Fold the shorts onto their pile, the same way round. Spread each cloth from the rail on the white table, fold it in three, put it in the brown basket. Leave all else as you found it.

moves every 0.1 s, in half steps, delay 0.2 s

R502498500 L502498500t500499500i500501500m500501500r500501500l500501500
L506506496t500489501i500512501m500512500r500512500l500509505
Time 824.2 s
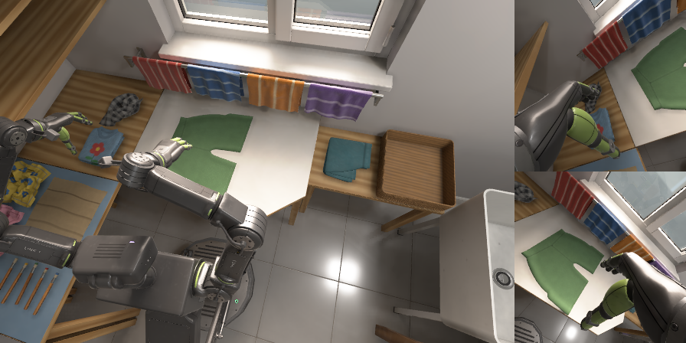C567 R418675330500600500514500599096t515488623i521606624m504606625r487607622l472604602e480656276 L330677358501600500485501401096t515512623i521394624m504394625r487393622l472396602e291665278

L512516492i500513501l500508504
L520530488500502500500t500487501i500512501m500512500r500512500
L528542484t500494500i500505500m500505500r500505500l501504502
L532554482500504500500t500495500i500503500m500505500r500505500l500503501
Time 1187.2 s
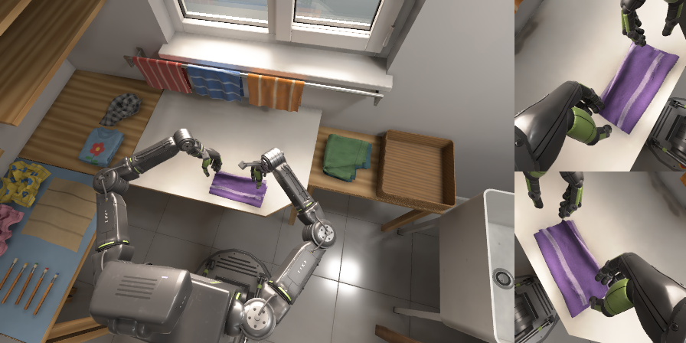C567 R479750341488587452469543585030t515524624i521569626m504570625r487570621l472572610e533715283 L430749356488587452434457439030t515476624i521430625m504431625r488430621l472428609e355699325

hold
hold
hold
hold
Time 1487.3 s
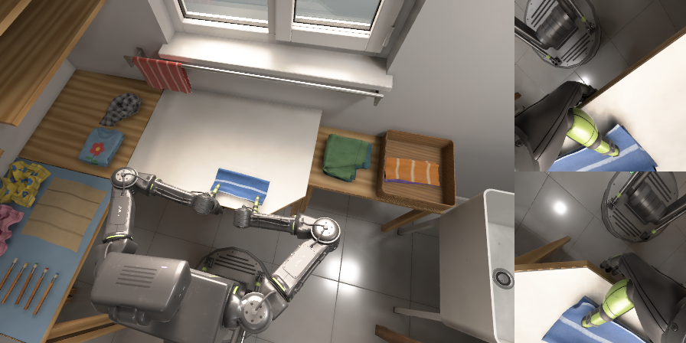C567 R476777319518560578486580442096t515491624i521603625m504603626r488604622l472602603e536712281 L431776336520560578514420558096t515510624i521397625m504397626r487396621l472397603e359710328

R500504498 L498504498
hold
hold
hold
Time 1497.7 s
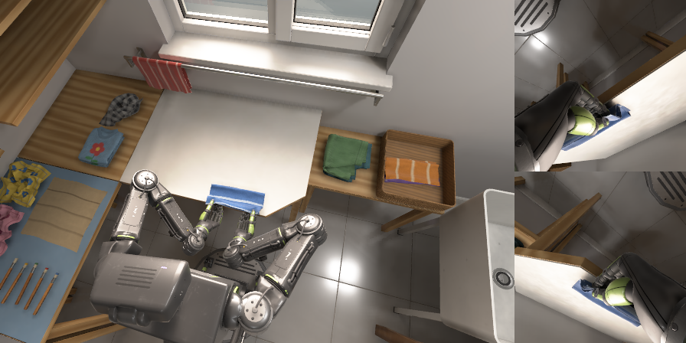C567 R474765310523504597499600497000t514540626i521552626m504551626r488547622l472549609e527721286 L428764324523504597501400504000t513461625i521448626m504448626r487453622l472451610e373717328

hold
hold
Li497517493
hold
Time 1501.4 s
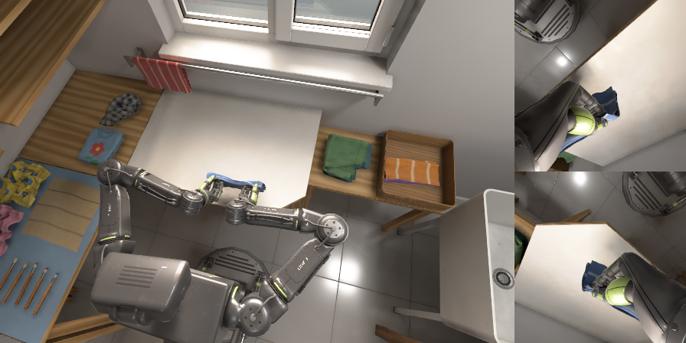C567 R479737331522534591492594467000t514540625i522552626m504551626r488547622l472549609e538694281 L433735342522533592508406532000t512461625i519449626m503448627r487453622l472451610e359693329

L500498500
R500498498
hold
hold
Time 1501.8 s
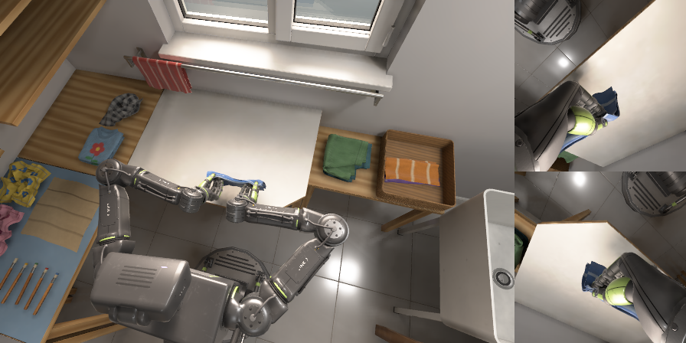C567 R479736331523534591492594467000t514540625i522552626m504551626r488547622l472549609e538694281 L433734342522534591508406533000t512461625i519449626m503448627r487453622l472451610e359692329

hold
B500499500
B502496499
B505491498
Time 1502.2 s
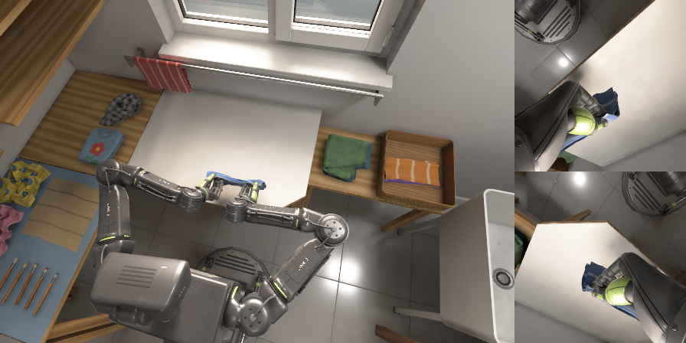C567 R479736331523534591492594467000t514540625i522552626m504551626r488547622l472549609e538694281 L433735342522534591508406533000t512461625i519449626m503448627r487453622l472451610e359692329

B509485498
R504500500498500502500 B512478497
B514473496
B516469495
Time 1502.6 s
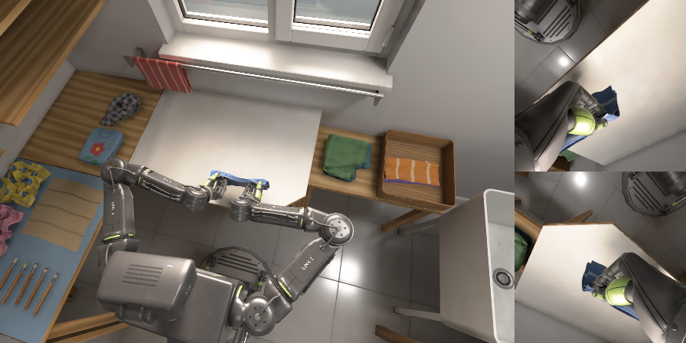C567 R486736333523535591492594467000t514540625i522552626m504551626r488547622l472549609e545694282 L441734344523534591508406533000t512461625i519448626m503448627r487453622l472451610e367692331

B519464494
B522459494
B524455493
B526451493
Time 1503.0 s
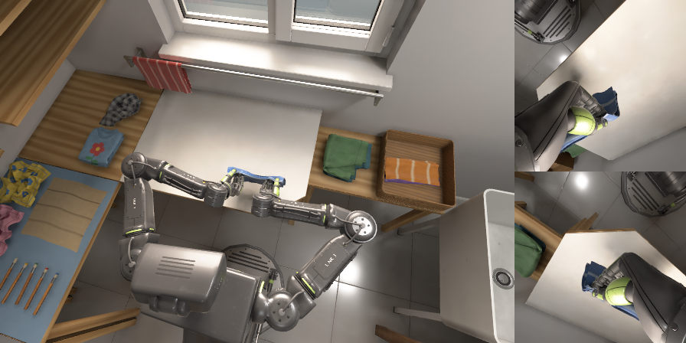C567 R505736336525535590491594466000t514540625i522552626m504551626r488547622l472549609e563694284 L460734348525534591508406533000t512461625i519448626m503448627r487453622l472451610e385692336

B528447492
B529445492
B531441491
B532440491
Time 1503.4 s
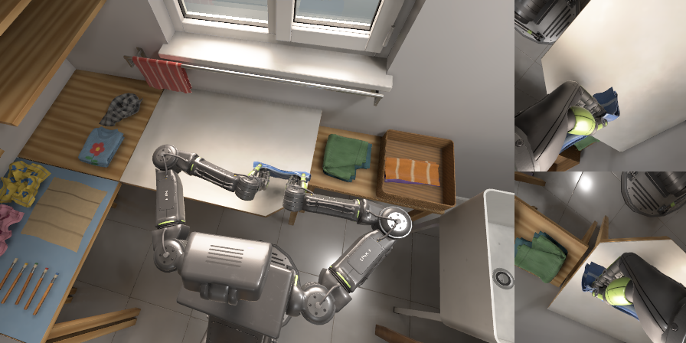C567 R533736340527535590490594467000t514540625i522552626m504551626r488547622l472549609e590694287 L488735353527534590509406533000t512461625i519448626m503448627r487453622l472451610e413692343

B533438490
B533438490
B534436490
B534436490
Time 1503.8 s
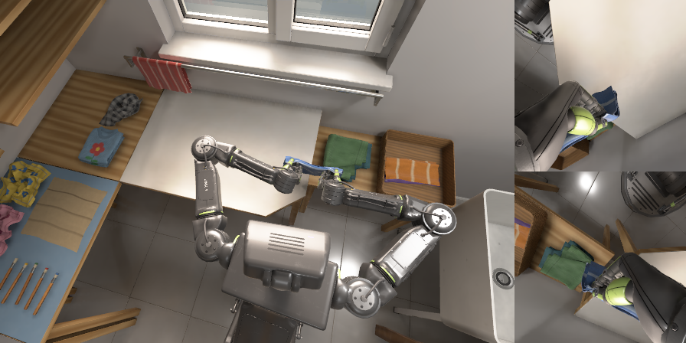C567 R562736344529535589489594467000t514540625i522552626m504551626r488547622l472549609e613694289 L517735358529534589510406533000t512461625i519448626m503448627r487453622l472451610e437692349

B534436490
B533438491
B532439491
B531441491
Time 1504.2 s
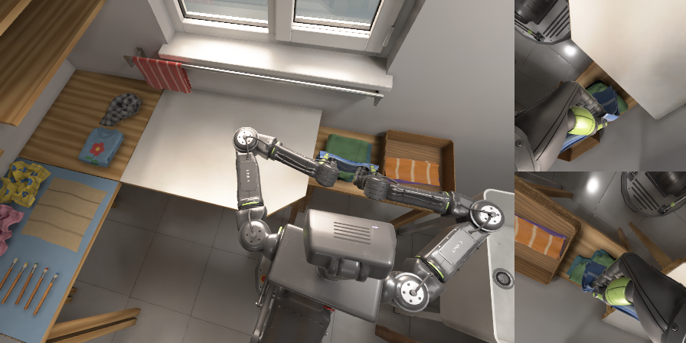C567 R601736347532535588488594467000t514540625i522552626m504551626r488547622l472549609e654694291 L557735363532534588511406532000t512461625i519448626m503448627r487453622l472451610e481692358

B530443491
B528447492
B526451492
B524454493
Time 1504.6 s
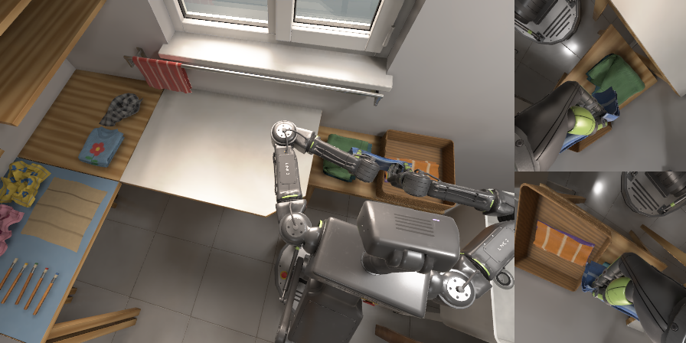C567 R628736349534535587487594468000t514540625i522552626m504551626r488547622l472549609e676694291 L585735366534534588512406532000t512461625i519448626m503448627r487453622l472451610e505692362

B522458494
B520462494
B518467495
B515472496
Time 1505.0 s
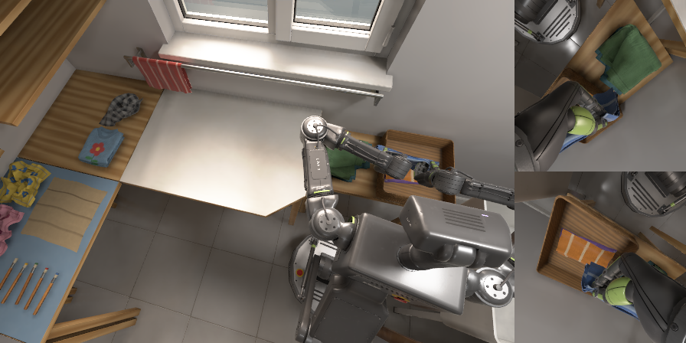C567 R655736350536535587486594468000t514540625i522552626m504551626r488547622l472549609e705694291 L612734368536534587513406532000t512461625i519448626m503448627r487453622l472451610e535692366

B512478497
B509483497
B506488498
B503494499
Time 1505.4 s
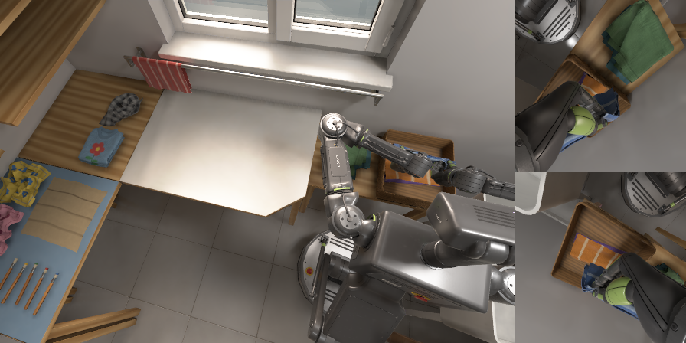C567 R668736351537535586486594468000t514540625i522552626m504551626r488547622l472549609e717694291 L625735369537534586513406531000t512461625i519448626m503448627r487453622l472451610e548692368

hold
hold
hold
hold
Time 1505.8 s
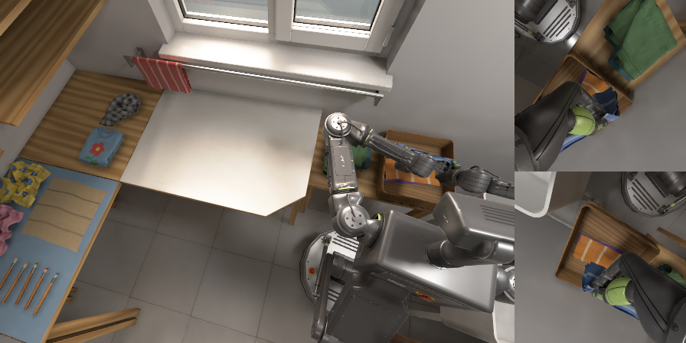C567 R669736351537535586486594468000t514540625i522552626m504551626r488547622l472549609e719694291 L626734369537534586513406531000t512461625i519448626m503448627r487453622l472451610e550692368

hold
hold
hold
hold
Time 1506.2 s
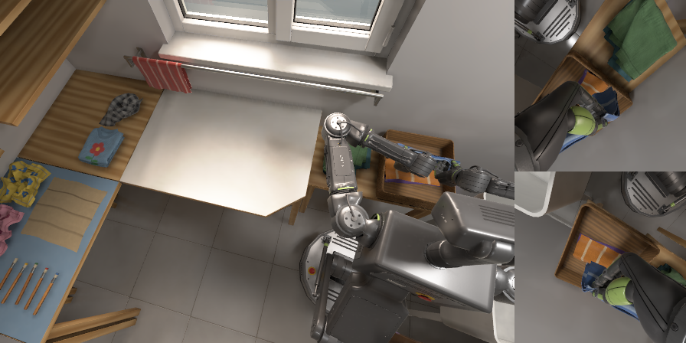C567 R669736351537535586486594468000t514540625i522552626m504551626r488547622l472549609e719694291 L626735369537534586513406531000t512461625i519448626m503448627r487453622l472451610e550692368

hold
hold
hold
hold
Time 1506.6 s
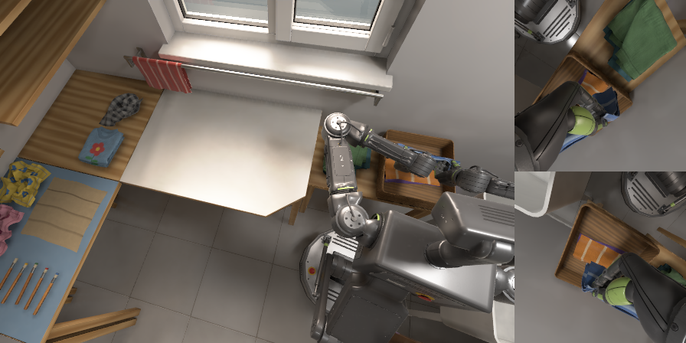C567 R669736351537535586486594468000t514540625i522552626m504551626r488547622l472549609e719694291 L626735369537534586513406531000t512461625i519448626m503448627r487453622l472451610e550692368

hold
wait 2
R505498505 L505498503
R513500511498498501500 L511500510498498501500
R520502520498496501500 L517504516496496501500
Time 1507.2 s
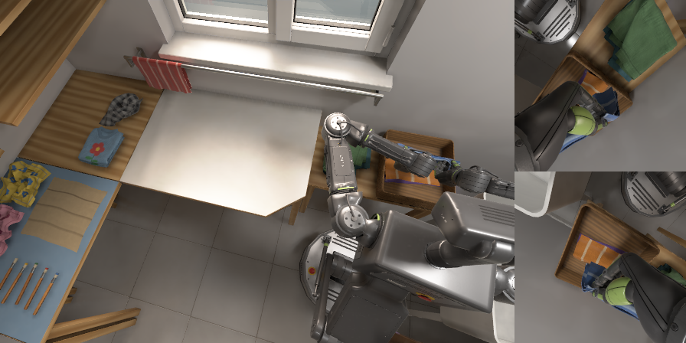C567 R669736351537535586486594468000t514540625i522552626m504551626r488547622l472549609e719694291 L627734369537534586513406531000t512461625i519448626m503448627r487453622l472451610e551692368

R525504524498496501500 L522504519496496501500
R529506530496494501500 L527506524496496501500
R532508533496494501500 L528508526496494501500
R532510533496494501500 L528510526497494503500
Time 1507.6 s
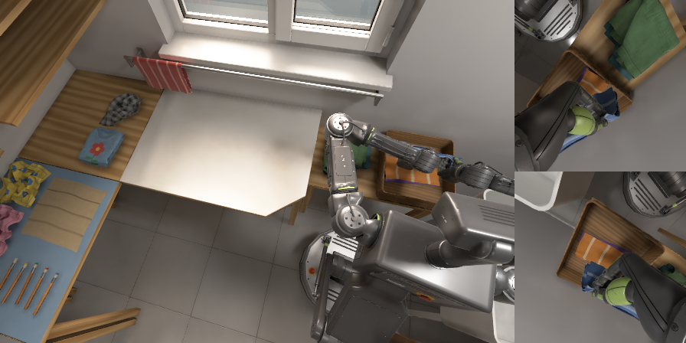C567 R674737356535537586486593466000t514540625i522552626m504551626r488547622l472549609e721695288 L631736373534537586513407534000t512461625i519448626m503448627r487453622l472451610e554693368

R529512532496494501500 L526512526497496503500
R527512532496494501500 L524514527496496501500
R525514533496494501500 L522514527496494501500
R523514533496494501500 L521514525496494501500
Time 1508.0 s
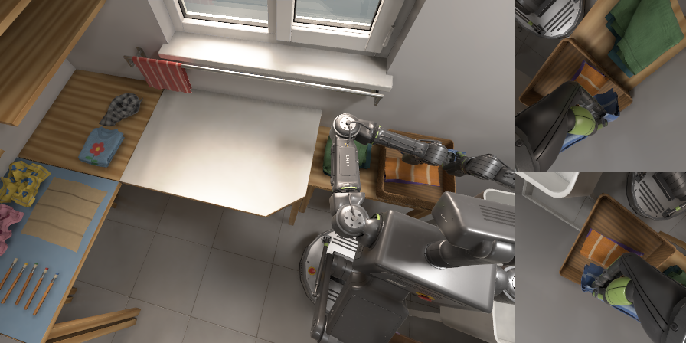C567 R681740363530540586487592462000t514540625i522552626m504551626r488547622l472549609e722697286 L637739380530540587513408538000t512461625i519448626m503448627r487453622l472451610e560695368

R523514533496494501500 L521514525494496502500
R521518534496496501500 L519518526494496502500
R521520534494496502500 L519520526496496501500
R522522536494496502500 L517522526496496501500
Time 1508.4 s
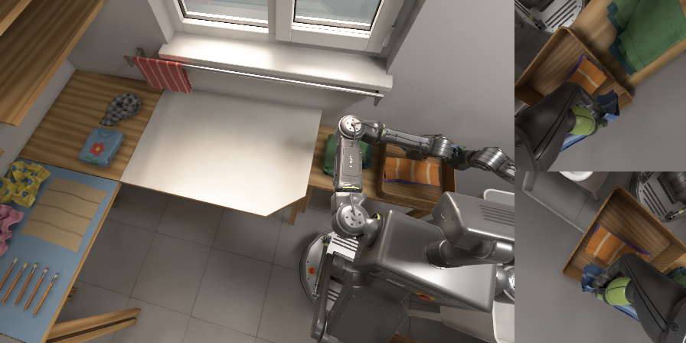C567 R686744371526544586487590458000t514540625i522552626m504551626r488547622l472549609e722699287 L642743386526544586513410542000t512461625i519448626m503448627r487453622l472451610e564697368

R520524534496496501500 L517524526496496499500
R517526533496496499500 L515528525496498499500
R515526531496496501500 L513528525496498501500
R512528528496496501500 L511528524494496502500
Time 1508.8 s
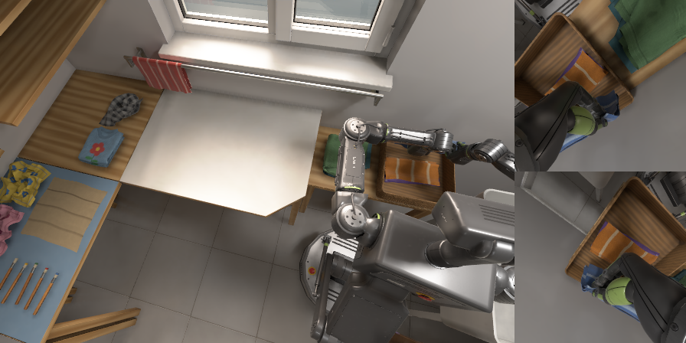C567 R691750378523547585487588455000t514540625i522552626m504551626r488547622l472549609e720701290 L646748391523547585512412545000t512461625i519448626m503448627r487453622l472451610e568700367

R509530525496496501500 L508532523494496502500
R506534521494498502500 L506534521496500501500
R506538521494500502500 L503538520496500501500
R503540520494500502500 L503540520494500502500
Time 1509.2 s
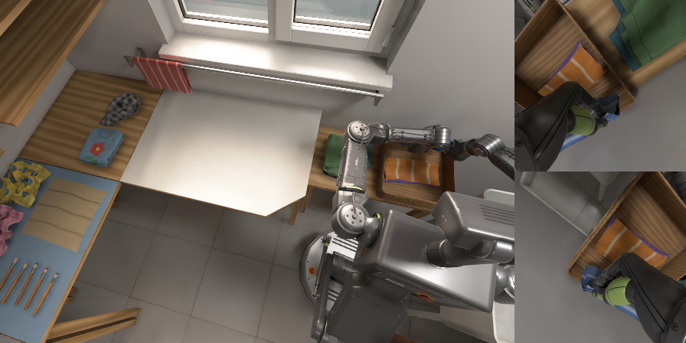C567 R694758385520551584488586450000t514540625i522552626m504551626r488547622l472549609e716705294 L649756398520551584512414550000t512461625i519449626m503448627r487453622l472451610e572705366

R503540518494500500500 L503540520494500500500
R503534520496500499500e479510520 L503534520494500500500
R503528518496500501500 L503528518494500502500
R502520514496500501500 L502522514
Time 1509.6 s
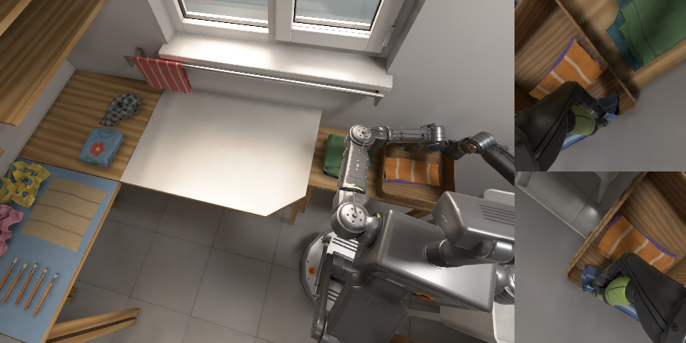C567 R695767390520555581488583446000t514540625i522552626m504551626r488547622l472549609e712708299 L650766402520555581512416553000t512461625i519449626m503448627r487453622l472451610e575709365

R500514508496500501500 L501516510498502501500
R499506504 L499506504
hold
hold
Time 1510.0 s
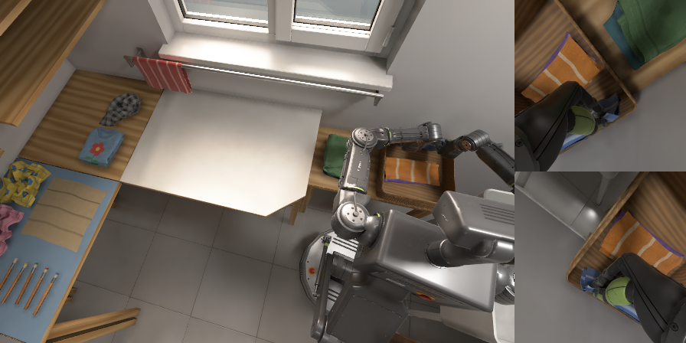C567 R696772393519558579487582444000t514540625i522552626m504551626r488547622l472549609e709710302 L651771405520557580514418556000t512461625i519449626m503448627r487453622l472451610e577711364

hold
hold
hold
hold
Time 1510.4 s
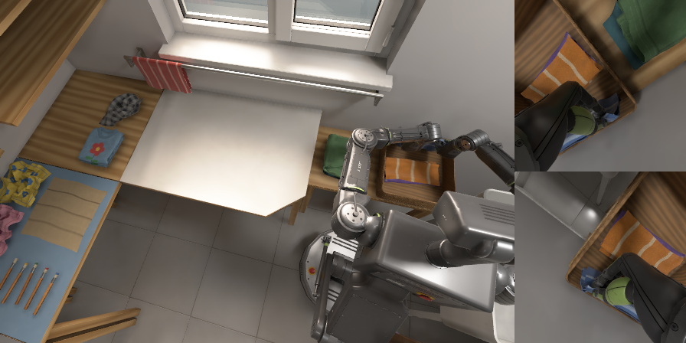C567 R696772393519558579487582444000t514540625i522552626m504551626r488547622l472549609e709710302 L651770405520557580514418556000t512461625i519449626m503448627r487453622l472451610e577711364

R499502496 L498504499
R498510494 L498510494498498501500
R500516492498500501500 L497516490
R499518488496500501500 L497518488496500501500
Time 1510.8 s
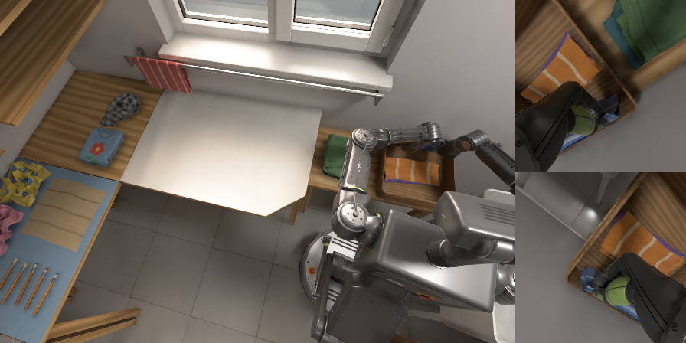C567 R696773393519558579487582444000t514540625i522552626m504551626r488547622l472549609e709711301 L651772405519558579514418556000t512461625i519449626m503448627r487453622l472451610e577712364

R498518484496502501500 L496516486
R495516481496502501500 L497514482496500499500
R494510477494500502500 L494512477494500500500
R493508473494500502500 L493508473494500502500
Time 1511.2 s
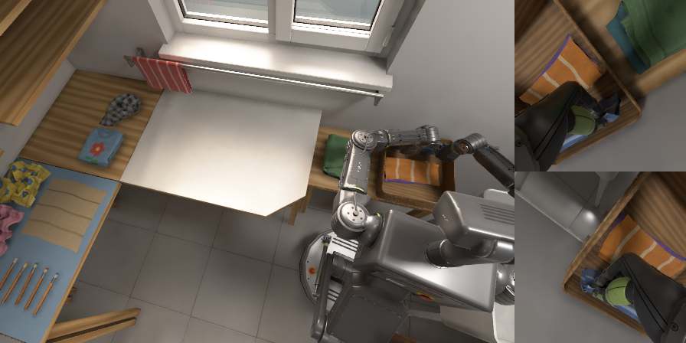C567 R696778390519560578486580442000t514540625i522552626m504551626r488547622l472549609e710713300 L650776402519560578514420558000t512461625i519449626m503448627r487453622l472451610e577714363

R492504471494500502500 L490504472494500502500
R492504469494500502500 L490504470494500502500
R490504470494500502500 L490504470492500502500e497498503
R490504472494500502500 L492504469492500502500
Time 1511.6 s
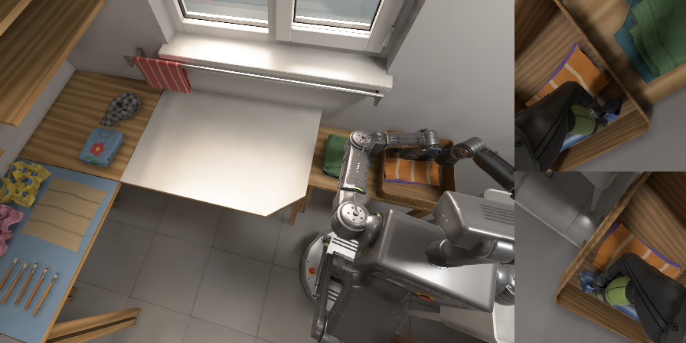C567 R694780384519564575485577438000t514540625i522552626m504551626r488547622l472549609e712713298 L649778396518563575515423562000t512461625i519449626m503448627r487453622l472451610e575715364

R492502471494500502500e508496492 L492502469494500502500
R492502471492500502500e507492494 L492502469494500502500
R492504471492500502500 L490504472494498502500
R490504472494500502500 L490504472492500502500
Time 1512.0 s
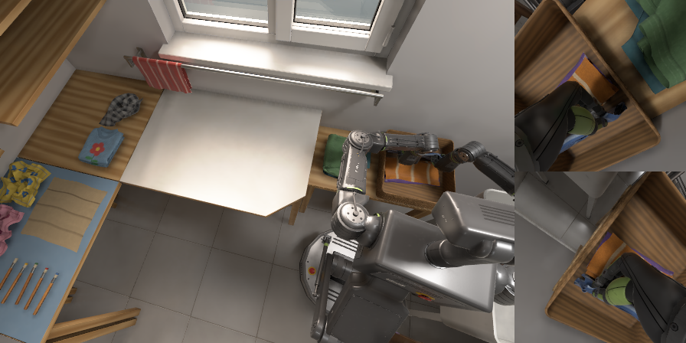C567 R693781378518567572484574435000t514540625i522552626m504551626r488547622l472549609e714713296 L647779390518567572516426565000t512461625i519449626m503448627r487453622l472451610e574715364

R491502473494500502500 L493502473494500502500
R493502475494500502500 L494502477494500502500
R495502481496500501500 L493502481
R494500487496500501500 L494500487498500501500
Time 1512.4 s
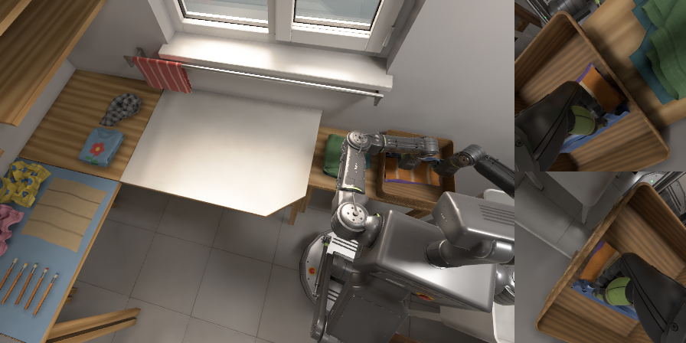C567 R691782371517571569483571431000t514540625i522552626m504551626r488547622l472549609e716713293 L646780384516571569517430569000t512461625i519449626m503448627r487453622l472451610e573716364

R496498493 L496500493
hold
hold
hold
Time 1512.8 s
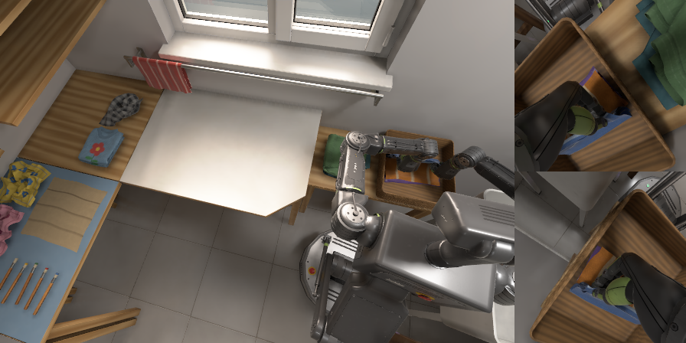C567 R691783370516572567482569430000t514540625i522552626m504551626r488547622l472549609e716713293 L645781382516572568517430570000t512461625i519449626m503448627r487453622l472451610e572717364

R497500497 L498498494498500499500
R496502493 L497500490
R496504486498500499500 L494502487498500501500
R495504483496498499500 L494504485496500501500
R493506481496498501500 L495506481496500501500
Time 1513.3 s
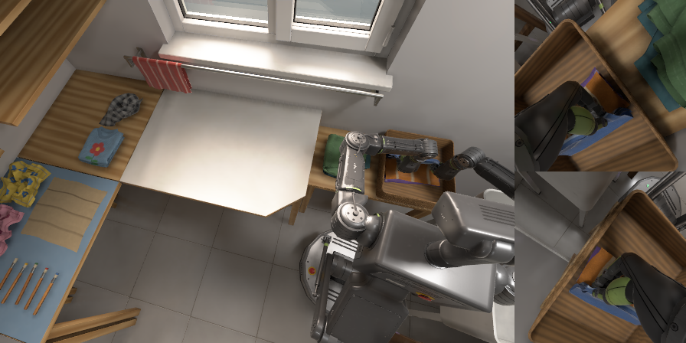C567 R690783368517572567483569430000t514540625i522552626m504551626r488547622l472549609e717713292 L645781380516573567517431571000t512461625i519449626m503448627r487453622l472451610e572717364

R492506479496500501500 L494506479496500501500
R494506479496500501500 L494506479494500502500
R494506479494500502500 L494506479494500502500
R494508479494500502500 L494508477494500502500
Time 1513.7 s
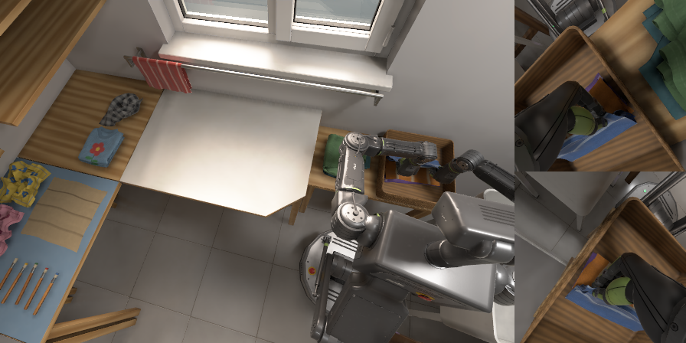C567 R689785364516574565483567428000t514540625i522552626m504551626r488547622l472549609e718714291 L644783376516575564518434573000t512461625i519449626m503448627r487453622l472451610e572718364

R493508481494500500500 L492508479494500502500
R493506481494500500500 L493506481
R493504483496500501500 L493504483496500499500
R496504486496500501500 L494504487496500501500
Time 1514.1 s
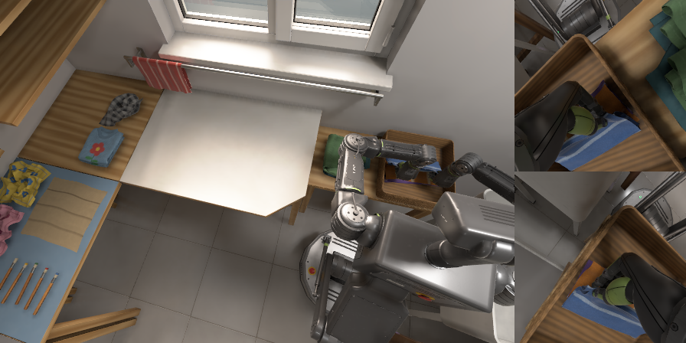C567 R688787360515578561482563424000t514540625i522552626m504551626r488547622l472549609e718714290 L643785372515578561518437575000t512461625i519449626m503448627r487453622l472451610e571720364

R497502490 L495502491496500501500
R498500494
hold
R498498499 L499498498
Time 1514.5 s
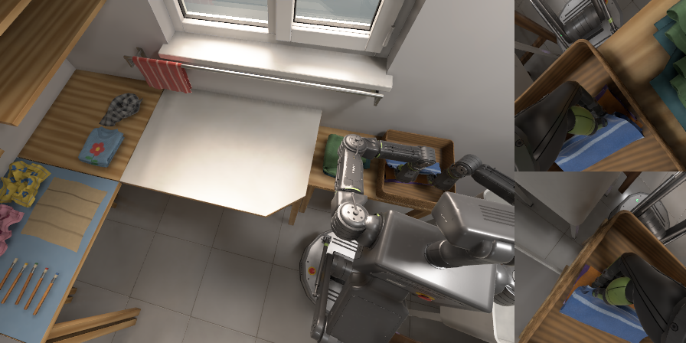C567 R688788358515579560482562423000t514540625i522552626m504551626r488547622l472549609e719715289 L642786370515579559519439577000t512461625i519449626m503448627r487453622l472451610e571721364

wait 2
L498498499
Rt504528488i498485494m501493496r500501500l500501500 L497498497502500499500t506472488i500516493m501509495r500499500l500499500
R497496497501502502500t503514494i499497498m500501498r499508501l499506501 L497500495t505485494i501504498m501500497r500492500l499493501
R496496493t501495498i499510499m500512499r500514501l499515501 L496500493t504504498i501491499m501489499r499482502l498486501
R496496493t501486499i499516500m500513500r499522501l500517500 L496498493t503514499i501484499m501486499r500482500l500481500
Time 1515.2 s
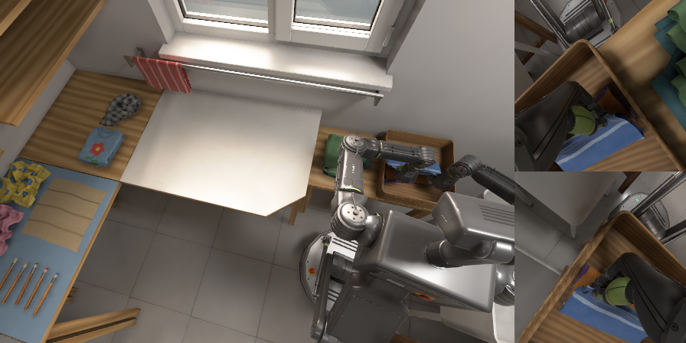C567 R688788357515579560482562423000t514540625i522552626m504551626r488547622l472550609e719715289 L642786369515579560518438577000t512461625i520448626m503448626r487452622l472450610e571721363

R497496495t501483499i499513498m500516500r500516500l501515499 L497496495t503517500i500482500m501486500l501485499
R497496497498500501500t500487500i500511499m500509500r500508499l501508499 L497494497498500501500t500512501i500489500m500492500r501494499l501493499
R497494497496500501500t500495500i500504500m500504500l501505500 L498494499496500501500i500497500m500497500l501497499
R497494497494500502500 L498496499496500501500t500500501i500501500
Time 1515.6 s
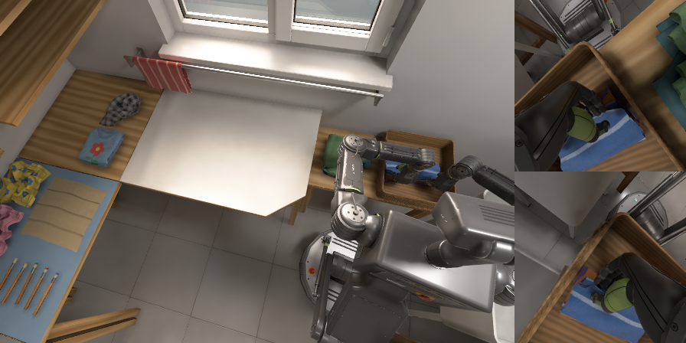C567 R687788356514579560481562424024t515527624i521566625m504567625r487568623l472568609e719715288 L642786368515579560519439577027t515473624i521431626m504432625r487434622l472431610e571721364

R497494497t500501500 L498496494496500501500t500499500m500501500
R498496494496500499500t500501500 L498494492496500501500i500501500l500499500
R498496492494500500500 L498494492496500501500
R495496491492500502500 L495496491492500502500
